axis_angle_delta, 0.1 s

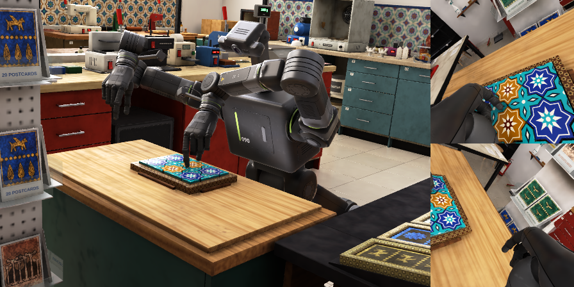R 537 -191 148, 1 0 -100, 85 53 1, 43, tips 15 7 124, 15 86 126, 7 44 74, -10 40 66, -21 39 60. L 461 49 53, 0 0 -100, -92 -38 0, 40, tips 15 -9 125, 15 -84 125, 6 -45 64, -10 -42 57, -22 -42 51. Base. Camera 1459 1096 489, -69 -67 -26, -71 70 7

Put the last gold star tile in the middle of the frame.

right position: 0.0 0.0 0.0; gripper: 4.2; thumb: 0.0 0.0 0.0; index: 0.0 0.0 0.0; middle: 0.0 0.0 0.0; ring: 0.0 0.0 0.0; little: 0.0 0.0 0.0
left position: 0.1 0.1 0.4; gripper: 4.4; thumb: 0.0 0.2 0.0; index: 0.0 -0.3 0.0; middle: 0.0 0.0 0.6; ring: 0.0 0.1 0.6; little: 0.1 0.2 0.4
base: 0.0 0.0 0.0
